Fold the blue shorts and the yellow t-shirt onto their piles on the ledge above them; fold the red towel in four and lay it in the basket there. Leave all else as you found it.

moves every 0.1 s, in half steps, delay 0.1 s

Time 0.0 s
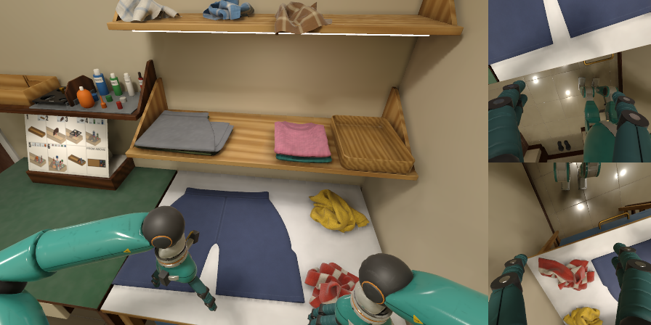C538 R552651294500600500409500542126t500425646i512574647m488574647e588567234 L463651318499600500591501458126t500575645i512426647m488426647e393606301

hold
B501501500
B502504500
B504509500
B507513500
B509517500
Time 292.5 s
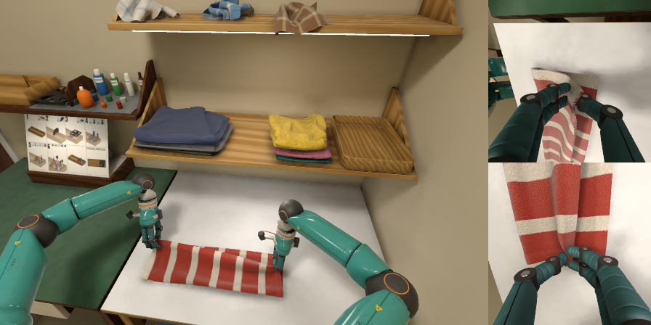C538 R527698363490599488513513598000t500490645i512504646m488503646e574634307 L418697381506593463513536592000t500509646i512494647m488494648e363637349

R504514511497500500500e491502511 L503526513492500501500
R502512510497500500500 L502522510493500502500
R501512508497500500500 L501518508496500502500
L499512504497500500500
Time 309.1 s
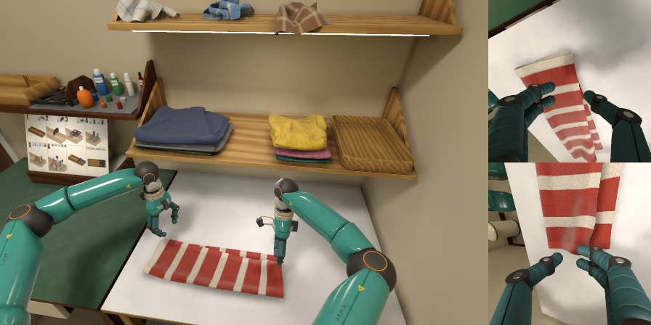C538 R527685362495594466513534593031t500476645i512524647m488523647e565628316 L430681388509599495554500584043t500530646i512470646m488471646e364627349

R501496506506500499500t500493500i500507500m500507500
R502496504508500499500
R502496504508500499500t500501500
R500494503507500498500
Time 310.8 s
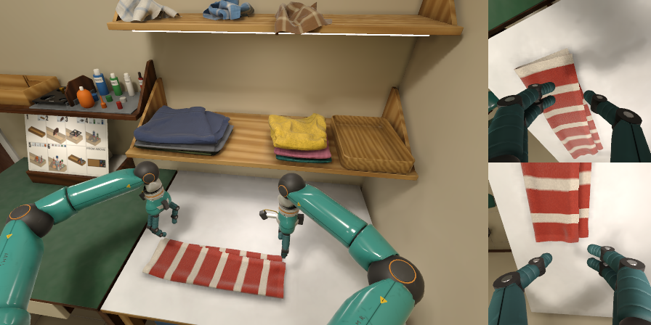C538 R530675366499600492514509599053t500465646i512535647m488534647e572621308 L430681388509599494554500584043t500530646i512470646m488471646e364627349

R507522514508500499500
R509530518511500499500
R509532518514500499500
R509536518515500497500
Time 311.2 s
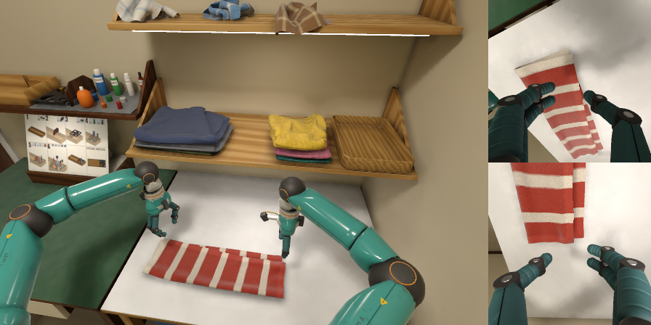C538 R532678369500600497514503599053t500465646i512535647m488534647e572623308 L430681388509599495554500584043t500530646i512470646m488471646e364627349

R509538518515500497500
R507542516517500498500e510506488
R506544515517500498500e510506488
R504544511515500497500e509514489
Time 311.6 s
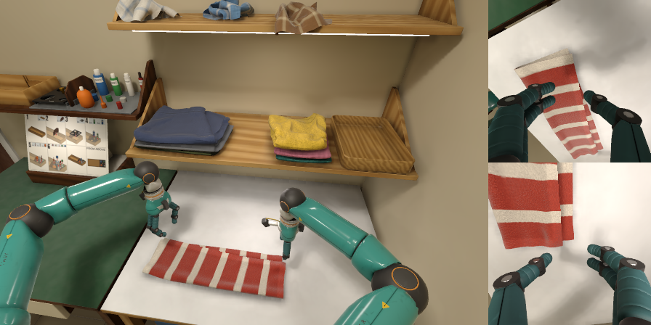C538 R533687373501600509514491599053t500465646i512535647m488534647e574625306 L430681388509599495554500584043t500530646i512470646m488471646e364627349

R501544508513500497500
R499542507
R502542504
R502532504
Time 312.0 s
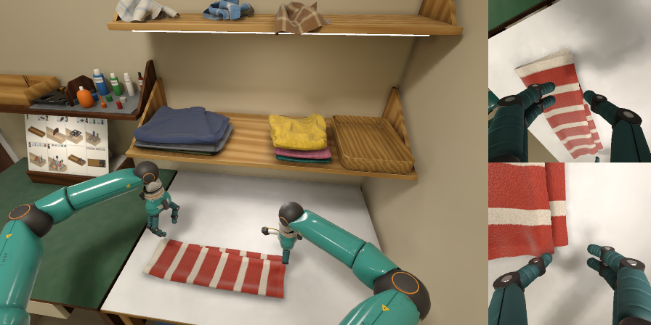C538 R534697375503599517513483598053t500465646i512535647m488534647e575629305 L430681388509599495554500584043t500530646i512470646m488471646e364627349

R500526503
R500516500
hold
hold
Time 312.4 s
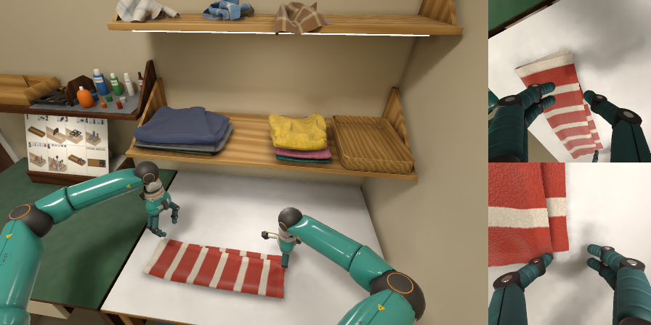C538 R534702376503598517513483598053t500465645i512535647m488534647e575631306 L430681388509599495554500584043t500530646i512470646m488471646e364627349

R500504503t500499500
R501504508
R501504511
R503504513
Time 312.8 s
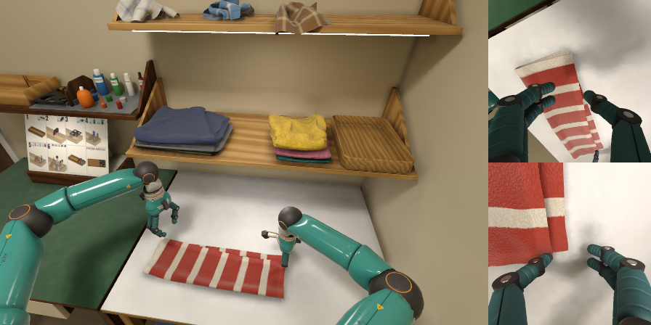C538 R534702377503599517513483598054t500464645i512535647m488534647e574632306 L430681388509599495554500584043t500530646i512470646m488471646e364627349

R503504515
R503504515
R503504515t500501501
R501504514
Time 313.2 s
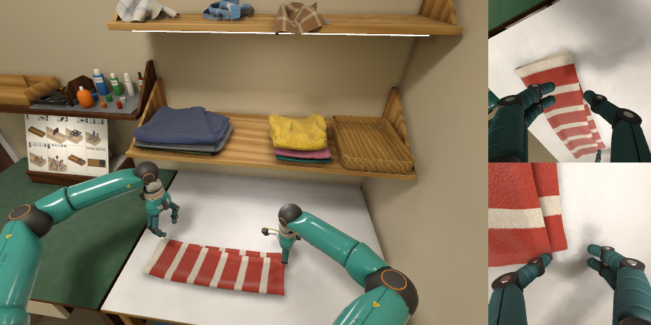C538 R534702380503599517513483598054t500464645i512535647m488534647e573632308 L430681388509599495554500584043t500530646i512470646m488471646e364627349

R503504513
R502506510
R502506507
Rt500502500
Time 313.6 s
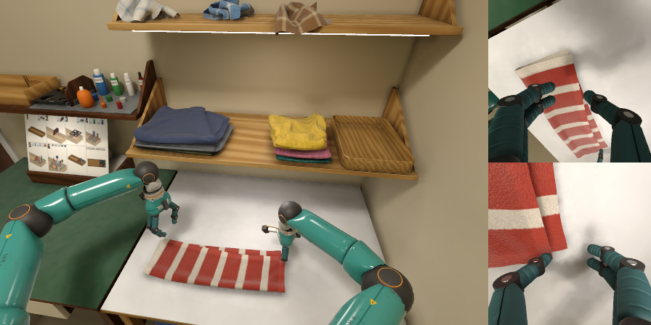C538 R535702382502599516513483598054t500464646i512535647m488534647e572633309 L430681388509599495554500584043t500530646i512470646m488471646e364627349

hold
hold
R497482500502506501500t500492500i500508500m500509500 L495492496500496497500
R494460498502512501500t500484500i500514500m500514500 L486482491501492493500
R490452497502516501500t500483500m500513500 L482478488502490491500
